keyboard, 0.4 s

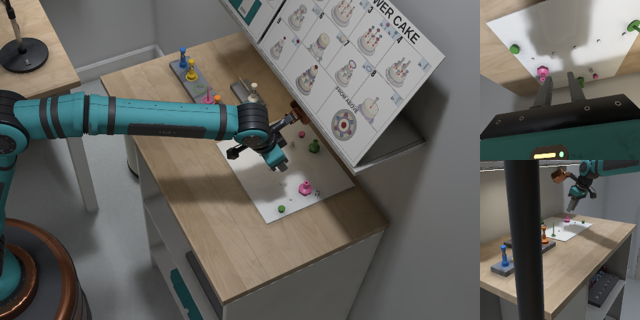R 160 1314 1006, 39 90 20, -45 -1 90, 29. Camera 1415, 3 79 61, 100 -4 0

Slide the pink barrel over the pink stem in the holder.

> d52 f24 s17
